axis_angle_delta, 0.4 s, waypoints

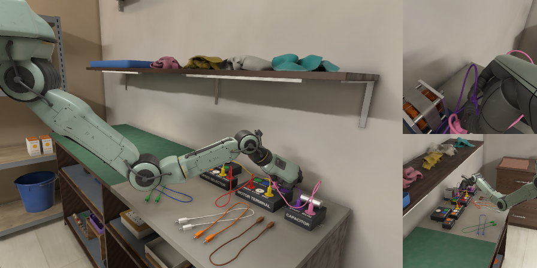R 790 -396 71, 53 20 -82, 35 -94 0, 0, tips 21 42 128, 24 68 131, 8 54 75, -13 53 66. Base. Camera -25 -810 468, 65 72 -25, 75 -66 3

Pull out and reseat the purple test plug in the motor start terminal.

position: 0.2 -0.1 -0.2; rotation: 0.45 0.58 0.68 10.9; thumb: 0.2 1.1 -0.4; index: 0.1 -0.9 -0.5; middle: 0.0 0.0 0.0; ring: 0.0 -0.1 0.1
base: 0.0 0.0 0.0
